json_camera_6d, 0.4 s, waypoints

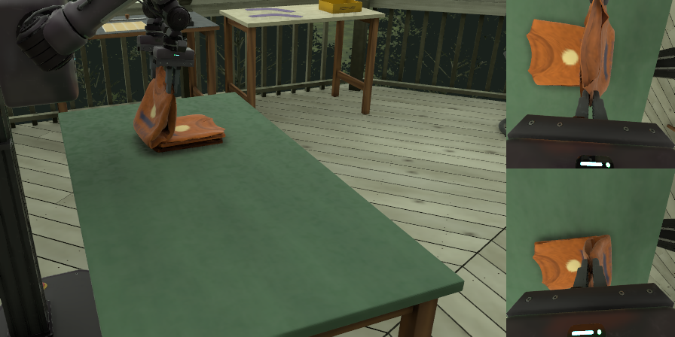R -242 -236 1567, -12 92 37, -89 6 -44, 7. L -312 -302 1699, -3 98 19, -89 6 -45, 6. Base. Camera 664, 0 -90 -43
{"right": {"position": [-0.242, -0.236, 1.567], "rotation": [0.430, 0.389, -0.815, -0.894, 0.061, -0.443], "gripper": 0.007}, "left": {"position": [-0.312, -0.302, 1.699], "rotation": [0.450, 0.189, -0.873, -0.892, 0.057, -0.448], "gripper": 0.006}, "base": [0.000, 0.000, 0.000]}

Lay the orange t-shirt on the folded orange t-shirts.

{"right": {"position": [-0.163, -0.182, 1.635], "rotation": [0.432, 0.392, -0.812, -0.870, -0.058, -0.490], "gripper": 0.005}, "left": {"position": [-0.233, -0.248, 1.767], "rotation": [0.469, 0.194, -0.862, -0.871, -0.057, -0.487], "gripper": 0.005}, "base": [0.000, 0.000, 0.000]}
